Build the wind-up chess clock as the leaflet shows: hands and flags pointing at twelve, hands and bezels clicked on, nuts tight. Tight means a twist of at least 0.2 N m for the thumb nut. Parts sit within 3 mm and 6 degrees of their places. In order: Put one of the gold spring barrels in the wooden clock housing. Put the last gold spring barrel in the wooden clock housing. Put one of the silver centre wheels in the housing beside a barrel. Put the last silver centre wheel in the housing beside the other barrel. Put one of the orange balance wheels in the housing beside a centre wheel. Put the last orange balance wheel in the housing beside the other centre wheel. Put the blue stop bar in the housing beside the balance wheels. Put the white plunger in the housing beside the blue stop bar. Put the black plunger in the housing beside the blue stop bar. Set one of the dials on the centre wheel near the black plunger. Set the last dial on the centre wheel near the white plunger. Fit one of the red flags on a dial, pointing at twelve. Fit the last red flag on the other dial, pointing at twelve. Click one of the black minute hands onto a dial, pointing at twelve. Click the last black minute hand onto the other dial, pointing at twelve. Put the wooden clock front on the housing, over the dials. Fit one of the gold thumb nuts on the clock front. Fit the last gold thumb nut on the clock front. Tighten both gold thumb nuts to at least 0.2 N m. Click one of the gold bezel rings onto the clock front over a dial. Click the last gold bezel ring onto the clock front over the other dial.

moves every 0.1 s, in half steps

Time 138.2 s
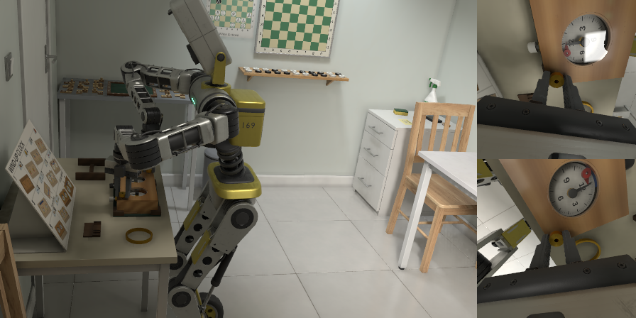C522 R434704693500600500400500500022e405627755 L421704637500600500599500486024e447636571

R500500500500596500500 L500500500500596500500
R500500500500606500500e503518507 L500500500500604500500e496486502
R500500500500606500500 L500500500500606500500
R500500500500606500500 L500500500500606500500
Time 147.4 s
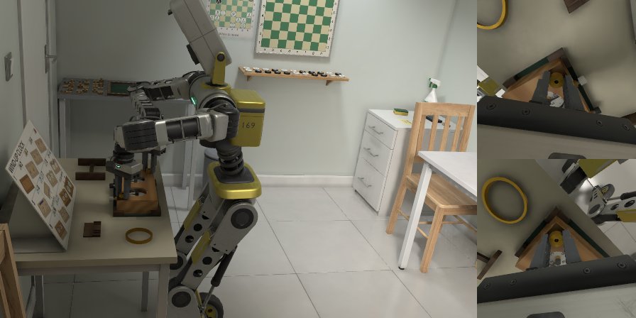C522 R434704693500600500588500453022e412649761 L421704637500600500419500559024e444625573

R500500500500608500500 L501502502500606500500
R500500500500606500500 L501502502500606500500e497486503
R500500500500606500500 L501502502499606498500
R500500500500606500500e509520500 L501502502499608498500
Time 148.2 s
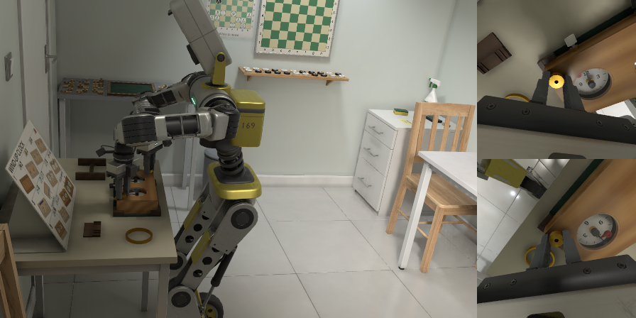C522 R434704693500600500462500408022e417660762 L421704637500600500551500586024e443621574

R500500500500564500500 L500502500500564500500
hold
hold
L500502500500500500500
hold
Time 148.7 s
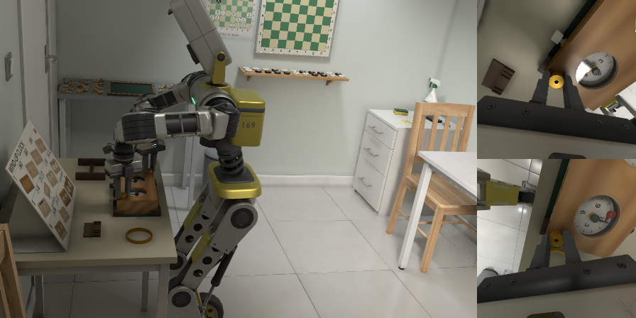C522 R434704693500600500430500428022e419662762 L421704637500600500579500561024e443620575

R500500500500500500510 L500502500500500500510
R500500500500500500509 L500502500500498500507
hold
hold
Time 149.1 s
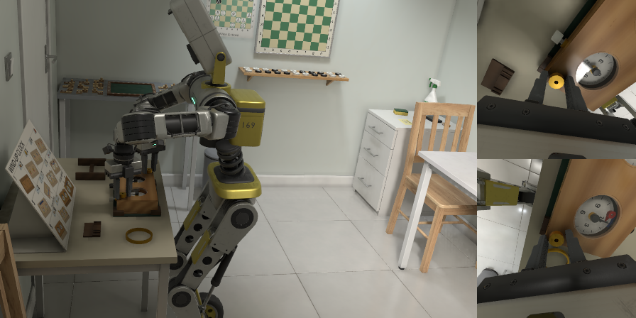C522 R434704693500600500430500428031e418662762 L421705637500600500579500561031e443620575

R500500500500492500500 L500500500500492500500
R500500500500456500500 L500500500500456500500
R500502500500418500500 L500500500500418500500
R497500499500398500500 L500500500500398500500
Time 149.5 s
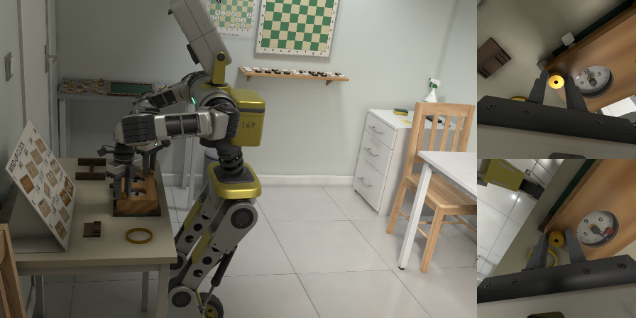C522 R434704693500600500464500407031e417660762 L421705637500600500549500587031e443621574

R500500500500394500500e482470499 L500498500500394500500e501506497
R500500500500394500500 L499498498500394500500
R500500500500394500500 L500500500500394500500
R500500500500394500500 L500500500500392500500
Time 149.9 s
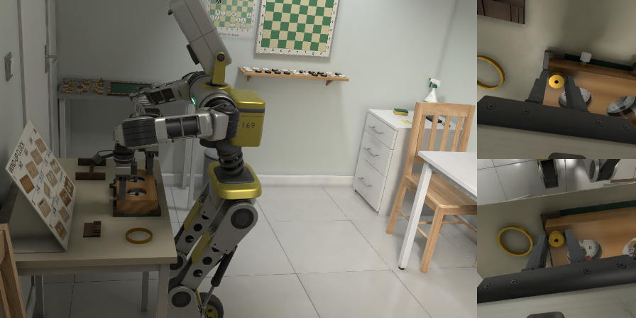C522 R434704693500600500540500408031e414654762 L421705637500600500473500596031e444623574

R500500500500392500500 L500500500500392500500e500506500
R500500500500392500500 L500500500500394500500
R500500500500394500500 L500502500500394500500
R500500500500394500500 L500502500500394500500
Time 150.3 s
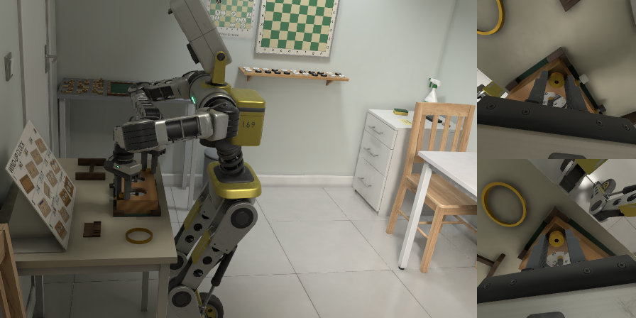C522 R434704693500600500589500455031e412649761 L421705637500600500418501557031e444625573

R500498500500394500500 L500500500501394502500e503504497
R500500500500394500500e487472495 L500500500501392502500
R500500500500394500500 L500498500500392500500
R500500500500392500500 L500500500500394500500
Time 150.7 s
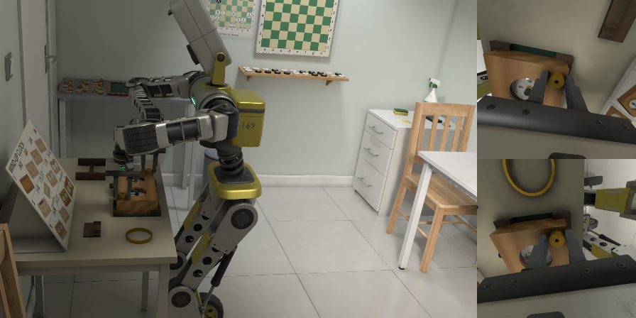C522 R434704693499600500591501540031e409644760 L421704637500600500404500472031e445627573

R500500500500392500500 L500500500500394500500
R500500500502394499500 L500500500500394500500
R500500500502394499500 L500500500500394500500e502508499
R500500500500394500500 L500500500500394500500
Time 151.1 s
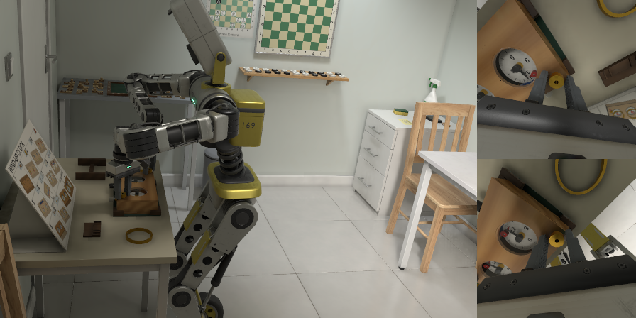C522 R434704693500600500536500593031e408639759 L421704637500600500451500413031e445630572

R500500500499394498500 L500500500500392500500
R500500500500394500500 L500502500500392500500
R500500500500394500500e491472491 L500500500500394500500e502506499
R500500500500392500500 L500500500500394500500
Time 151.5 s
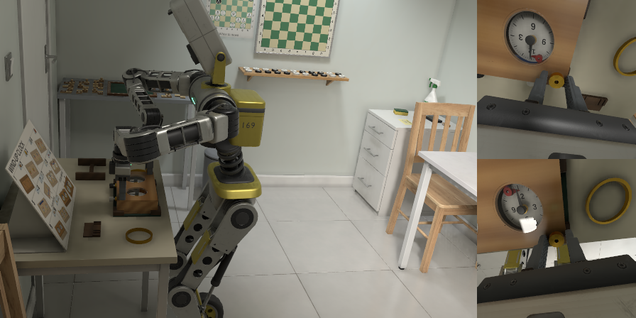C522 R434704693500600500460500591031e407634758 L421705637500600500527500404031e446632572

R500498500500392500500 L500500500500394500500
R500498500500394500500 L500500500500394500500
R500500500500394500500 L500500500500392500500
R500502500500394500500 L500500500500392500500
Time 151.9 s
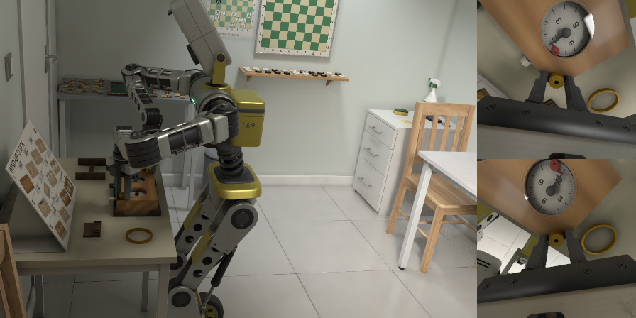C522 R434704693500600500407500536031e406629756 L421705637500600500588500452031e447635571

R500500500500400500500 L500500500500400500500e502506499
R500500500500436500500 L501500502500438500500
L501500502500478500500
L500500500
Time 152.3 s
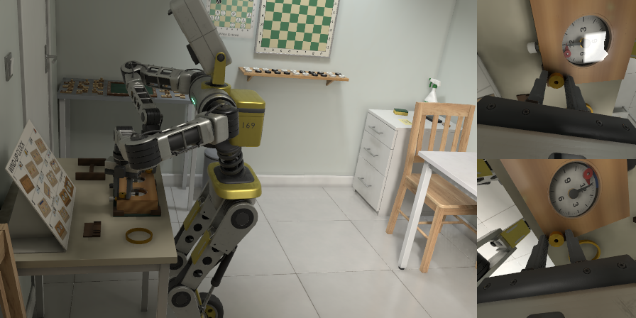C522 R434704693500600500400500499031e405626755 L421705637500600500599500487031e447636571

L500500500500500500500
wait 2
R500498500 L500498500
R500498500500500500469 L500496500500500500469
R500498500
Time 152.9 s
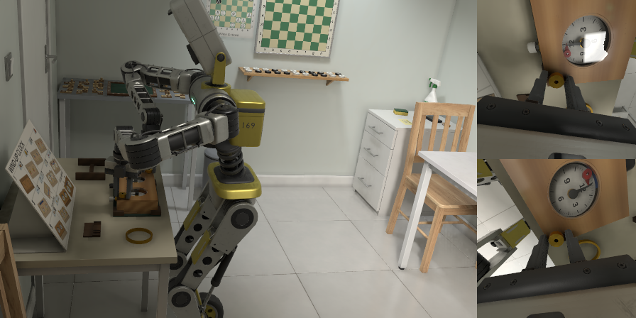C522 R434704693500600500400500499022e405626755 L421704637500600500599500487031e447636571

hold
hold
hold
hold
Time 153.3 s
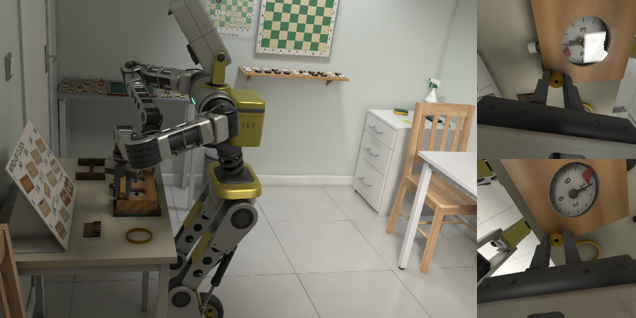C522 R434704693500600500400500499022e405626755 L421704637500600500599500488024e447636571

hold
hold
R500498500500506500500 L500500500500508500500
R500498500500544500500e501502502 L500500500500544500500
R500498500500584500500 L500500500500582500500
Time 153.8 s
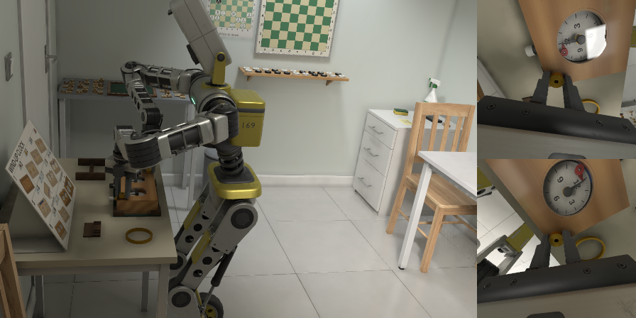C522 R434704693500600500401500512022e405627755 L421704637500600500597500475024e447635571

R500498500502602499500 L500500500500602500500
R500500500502606499500 L500500500500606500500
R500500500500606500500 L500500500500608500500
R500500500500606500500 L500500500500608500500e495482502
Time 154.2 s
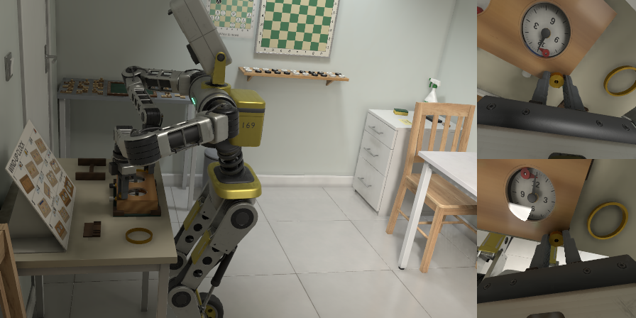C522 R434704693500600500444500583022e406632757 L421704637500600500543500410024e447634571

R500500500500606500500 L498500501500606500500
R500500500500608500500e504516505 L498500501500606500500
R500500500500608500500 L498500501500608500500
R500500500500606500500 L498500501500608500500
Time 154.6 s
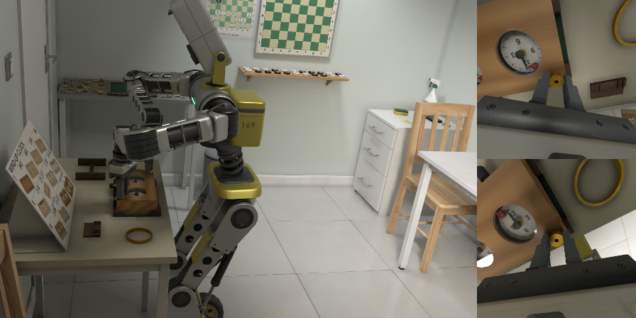C522 R434704693500600500520500598022e407636758 L421704637500600500467500406024e446630572

R500500500500606500500 L500500500500606500500
R500500500500606500500 L500500500500606500500
R500500500500606500500 L501500502500606500500e496484502
R500500500500608500500 L501500502500608500500
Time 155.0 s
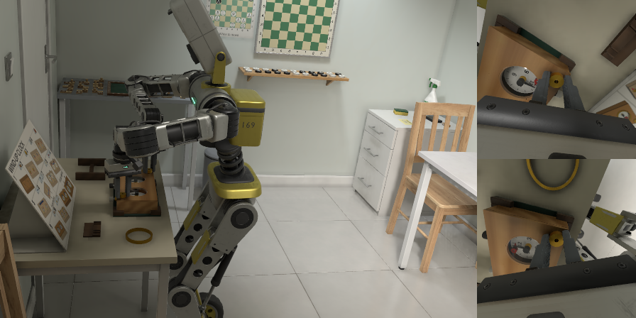C522 R434704693500600500583500556022e409641760 L421704637500600500410500456024e445628572

R500500500500608500500 L501500502500608500500
R500500500500606500500 L501500502500606500500
R500500500500606500500e505518502 L501500502500606500500
R500500500500606500500 L501500502500608500500e496488502
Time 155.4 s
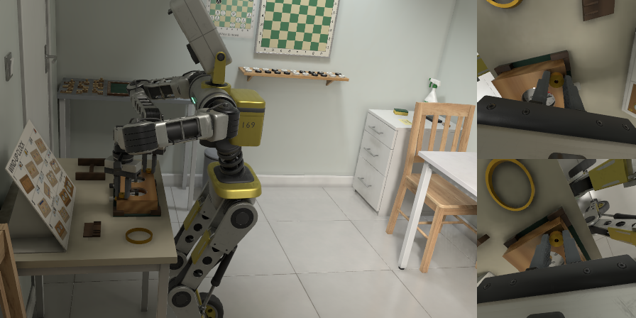C522 R434704693500600500598500481022e411646761 L421704637500600499406500533024e444626573

R500500500500606500500 L501500502502608499500
R500500500500608500500 L503502501502606499500
R500500500500608500500 L503502501500606500500e499488503
R500500500500606500500 L503502501500608500500
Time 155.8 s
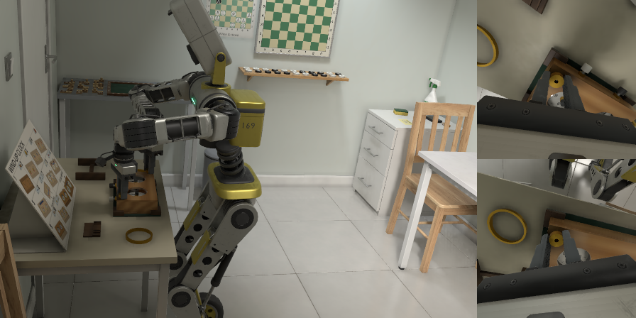C522 R434704693500600500563500423022e413651762 L421704637500600500448500585024e444624573

R500500500500606500500e510520502 L503502501500608500500
R500500500500606500500 L503502501500606500500
R500500500500608500500 L503502501499606498500
R500500500500608500500 L503502501499606498500
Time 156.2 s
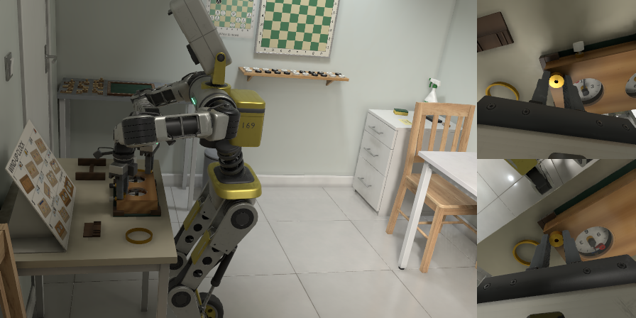C522 R434704693500600500480500402022e415657762 L421704637500600500533500594024e443622574

R500500500500606500500 L502502499500608500500
R500500500500598500500 L502502499500600500500e499490503
R500500500500564500500e507510501 L502502499499564498500
hold
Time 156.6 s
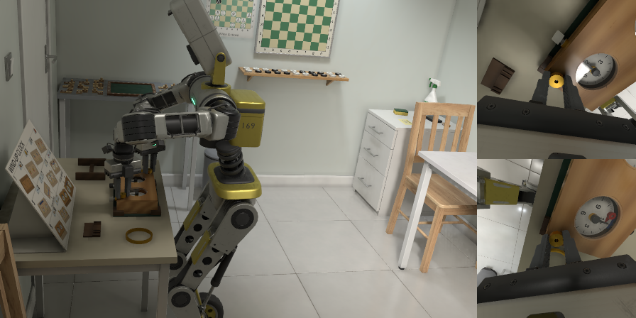C522 R434704693500600500430500428022e418661762 L421704637500600500579500561024e443620575

hold
L502502499500500500500
hold
hold
R500500500500500500510 L502502499500498500510
